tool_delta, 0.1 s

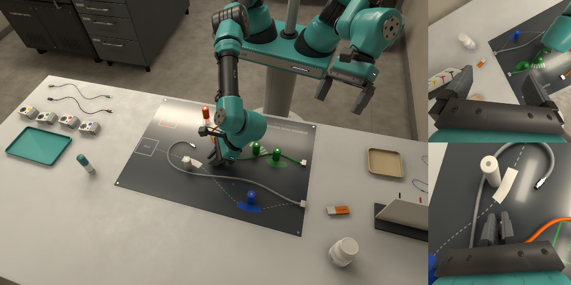R -60 779 504, -61 79 -9, -15 0 99, 11. L 275 528 499, -42 71 -57, -59 26 76, 94. Camera 801, -6 80 59, 100 8 0

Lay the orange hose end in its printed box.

R519500486499502497490
